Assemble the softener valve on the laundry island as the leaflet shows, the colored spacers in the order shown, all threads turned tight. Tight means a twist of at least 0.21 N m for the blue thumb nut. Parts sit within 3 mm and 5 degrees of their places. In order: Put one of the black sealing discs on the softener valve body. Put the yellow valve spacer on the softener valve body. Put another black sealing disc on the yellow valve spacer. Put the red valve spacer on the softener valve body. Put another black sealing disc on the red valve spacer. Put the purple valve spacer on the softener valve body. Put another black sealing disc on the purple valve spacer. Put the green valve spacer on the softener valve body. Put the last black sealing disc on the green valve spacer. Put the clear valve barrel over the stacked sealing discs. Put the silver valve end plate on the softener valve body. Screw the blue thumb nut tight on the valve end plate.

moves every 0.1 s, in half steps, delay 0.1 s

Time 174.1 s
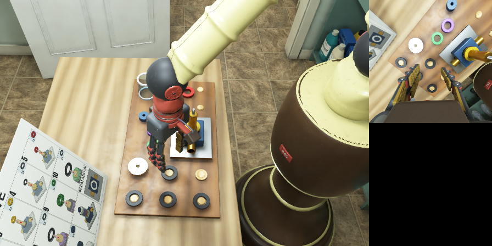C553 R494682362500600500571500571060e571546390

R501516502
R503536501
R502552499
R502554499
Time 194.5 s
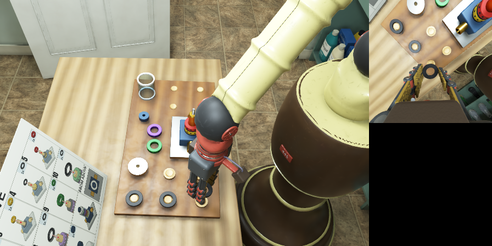C553 R516682340499600500564501576043e583542383

R495414567501500497500
R492442592
R491470607
R491490614
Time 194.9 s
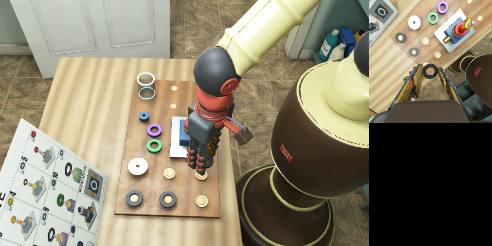C553 R515665353499600499564501577043e592535393

R491498614
R491500614
R492500611
R495500593
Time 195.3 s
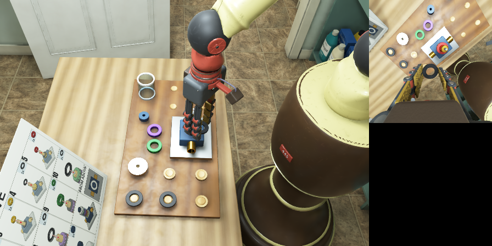C553 R513664376500600499564501576043e595533401

R496502569
R497500537
hold
hold
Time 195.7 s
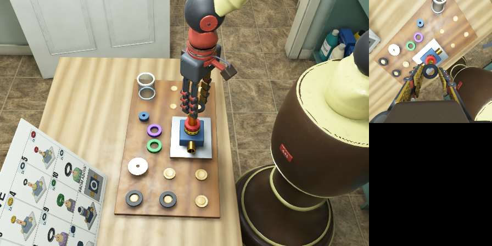C553 R511664391500600499564501576043e595533405

hold
hold
hold
hold
R503498501
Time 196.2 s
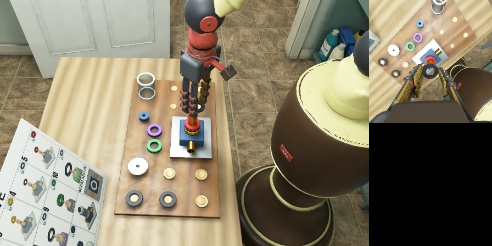C553 R511664391500600500564500577043e595533405

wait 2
R504496502
hold
R502506503504500507500
R500522504514500515500
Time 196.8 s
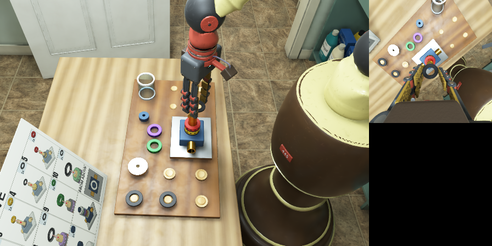C553 R512665391499600500564500576043e595533405

R504532502521500522500
R503534498521500527500
R505530497517498523500
R503520498
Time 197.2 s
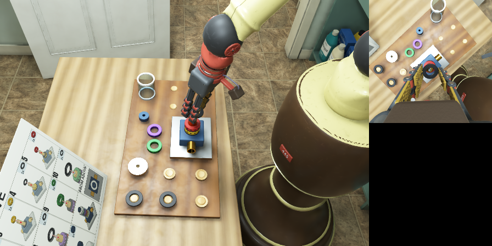C553 R512672391484598514565500576043e598533403

R499510503501500502500
R494504509495500496500
R492500510490500487500
R494500509482500478500
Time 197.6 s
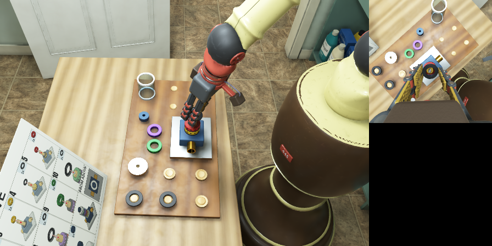C553 R511674392484598514564500577043e597534402

R496504505481500477500
R499510503483500480500
R503516501488500489500
R504524500494500494500
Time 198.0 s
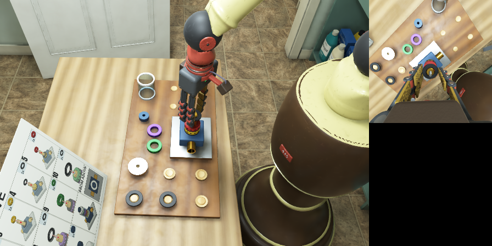C553 R510676392499600501564500577043e589536404

R504526500
R504524500
R504518500500500500518
R506510501500500500500
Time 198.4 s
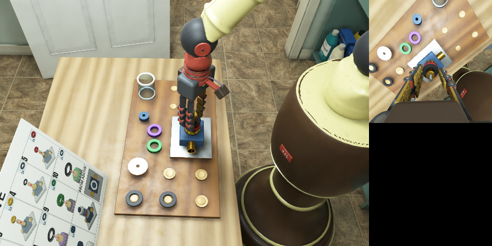C553 R510682392500600500564500577043e584538404

R506504501
hold
R503498501
hold
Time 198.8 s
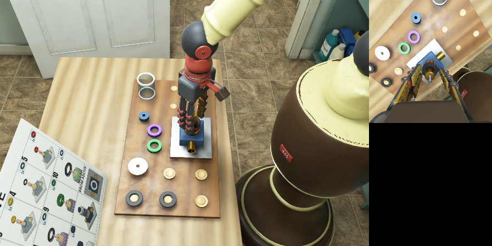C553 R511683392500600500564500577054e583539404

hold
hold
R503468501500506500500
R501436502500512500500
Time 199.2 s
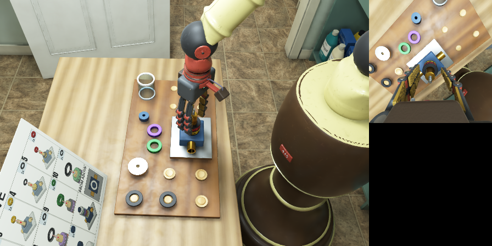C553 R510683392500600500564500576061e583539404

R497406502500516500500
R486400504500520500500
R450426510500524500500
R414466516500524500500
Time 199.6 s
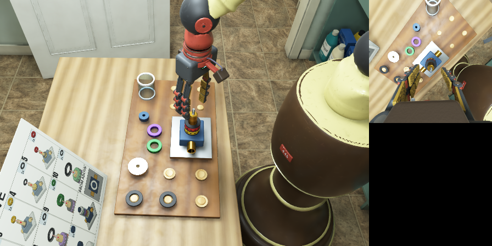C553 R508664393499600500574501567061e592534406

R395504521501524497500
R396528523502524499500
R422558518501524502500
R449576513499524503500
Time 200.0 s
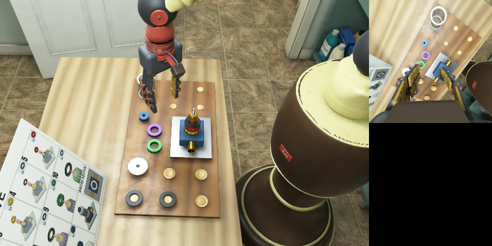C553 R487667397501600500585499553061e577540406

R481576507499518503500
R494558501500512504500
R503532498
R503508498501502502500
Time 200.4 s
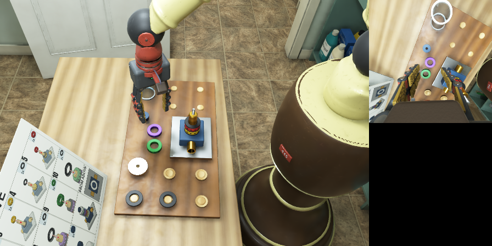C553 R482682398500600500590500543061e566548406

hold
hold
hold
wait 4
R502516499
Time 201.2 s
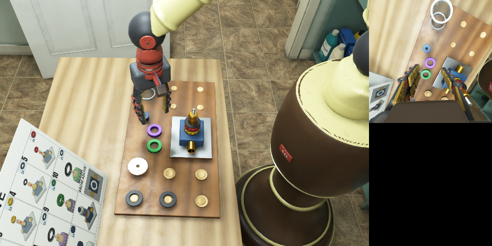C553 R482682398500600500590500543061e565548405

R502538499
R501556502
R499556503
R501550502
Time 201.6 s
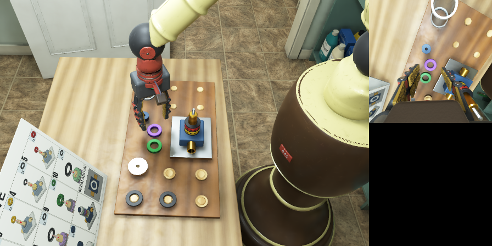C553 R482691398500600500590499543061e561552405

R503542501
R504534500
R504530500498500501473
R502516499
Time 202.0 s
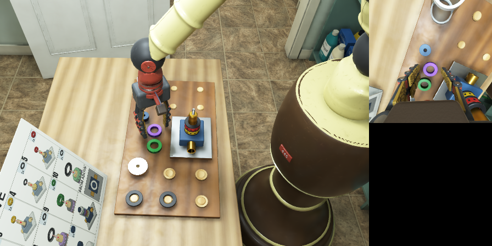C553 R482701398500600500590500543061e556557405

R503508501
hold
hold
R502496499
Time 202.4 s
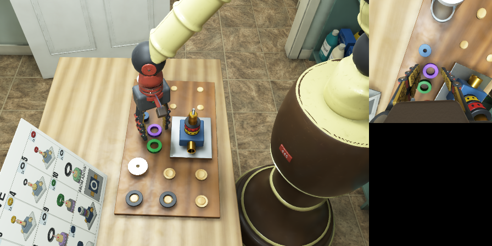C553 R482703398500600499591500543057e555558405

hold
hold
hold
R502478499
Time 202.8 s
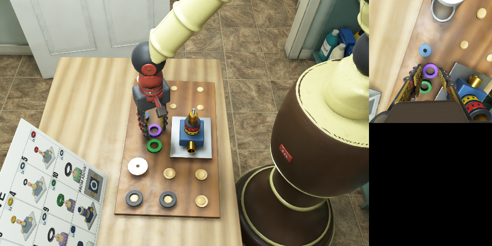C553 R482703398500600500590500543043e555558405

R502456499
R503430501
R504412500
R504400500502494499500
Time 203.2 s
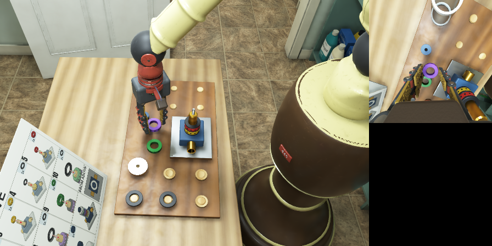C553 R482693398499600500590501543043e559554405

R508398497502486499500
R520400494500476500500
R539406490499470498500
R564426486499468498500
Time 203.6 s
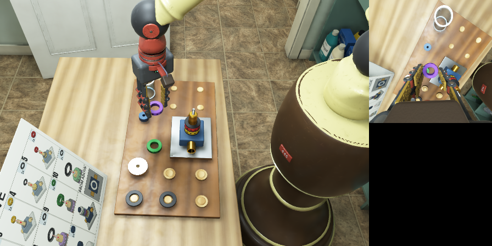C553 R484672397499600500584501554043e570544406

R586450479501468497500
R597474477501470497500
R596490476501474497500
R580500481499482498500
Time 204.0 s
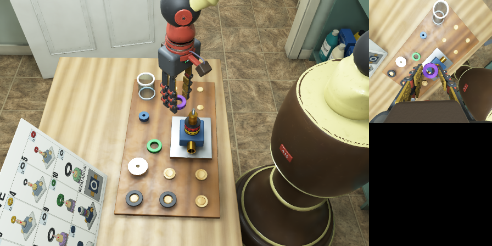C553 R502663393499600500570500571043e587536406

R557502486499486498500
R530502495
R512500500
hold
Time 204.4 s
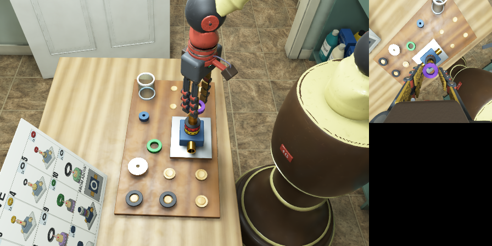C553 R512664391500600500564500577043e595533405

hold
hold
hold
hold
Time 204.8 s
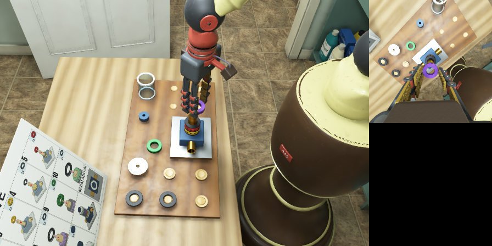C553 R512664391500600500564500577043e595533405

R502496503
hold
hold
hold
R498516504
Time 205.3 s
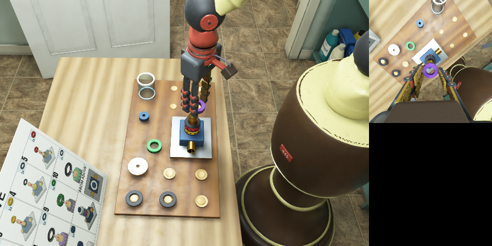C553 R512664391500600500564500577043e596533406

R494532509
R494536509
R494526506
R499518503e479504497
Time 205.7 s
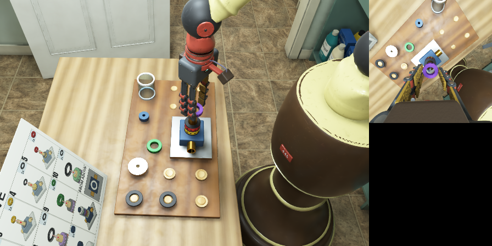C553 R510669392501600500564500577043e591535405

R503514501e481502496
R504518500
R503528501
R503532501
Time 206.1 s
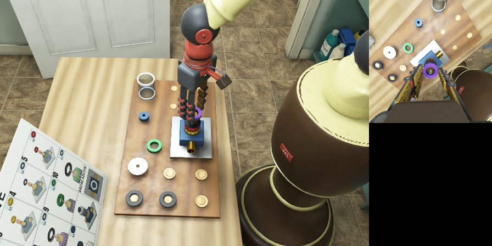C553 R510674392500600500564500577043e588535405

R503530501500500500518
R503520501
R503508501
hold
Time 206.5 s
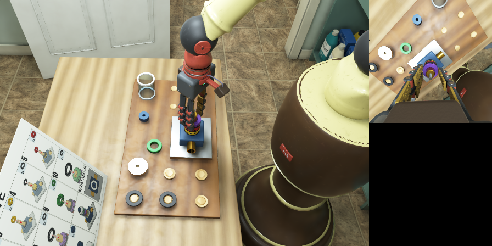C553 R510680392500600500564500577043e584538404

hold
hold
hold
hold
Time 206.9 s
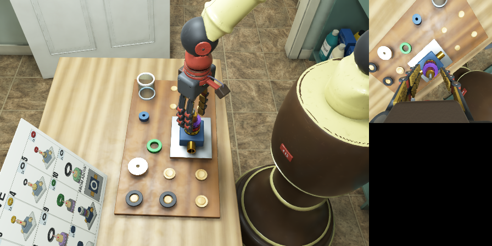C553 R510681392500600500564500577061e584538404

hold
hold
R501468502
R502438499
R499414491
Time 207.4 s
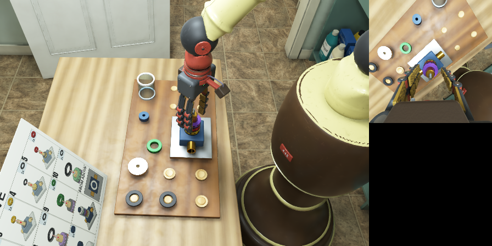C553 R510679392500600500564500577061e585537404

R495410477
R482434445
R472470414
R467498398
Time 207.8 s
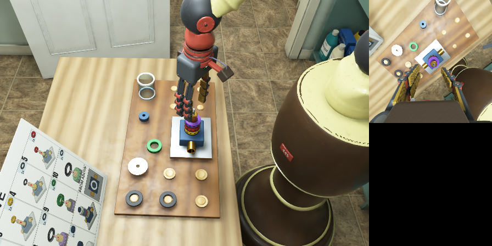C553 R509662387499600500564501577061e593533404

R466502396
R469502397
R472504399
R472516402
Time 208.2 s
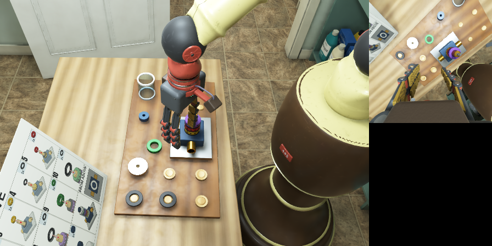C553 R501662365500600501564499577061e585537395

R470532408
R477558425
R482576445
R492574472
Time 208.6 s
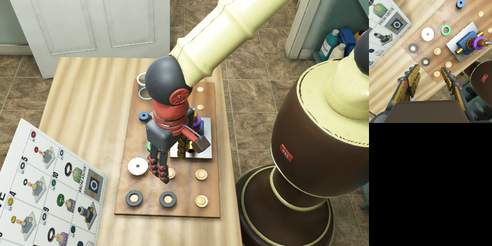C553 R495669345501600501564499577061e575544384

R498556489
R503530501
hold
hold
